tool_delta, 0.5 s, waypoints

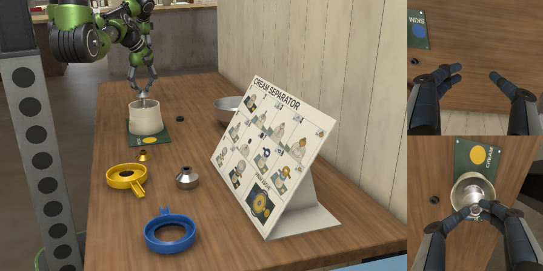R -241 377 1372, -6 100 -3, -88 -7 -47, 14, tips 0 -17 144, 12 15 146, -12 15 146. L -273 313 1739, 0 100 0, -26 0 97, 50, tips 0 34 145, 12 -32 147, -12 -32 147. Base. Camera 545, -1 39 92, 100 4 0

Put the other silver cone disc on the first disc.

R499497508497503500486t500509497i500491497m500492497 L500500500500499499501t500501500i500499500m500499500 B500500500
